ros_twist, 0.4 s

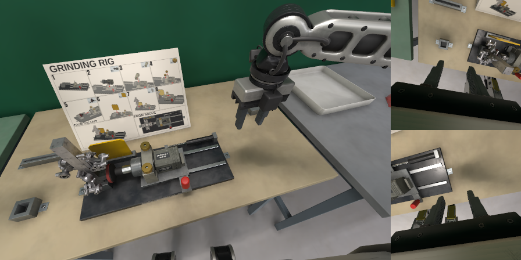R 380 -172 205, 0 0 -100, 17 -98 0, 47. L 305 406 290, 0 0 -100, 18 -98 0, 50. Base. Head -5 50. Camera 117 -7 502, 64 -6 -77, -9 -100 0

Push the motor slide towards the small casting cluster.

finished: true
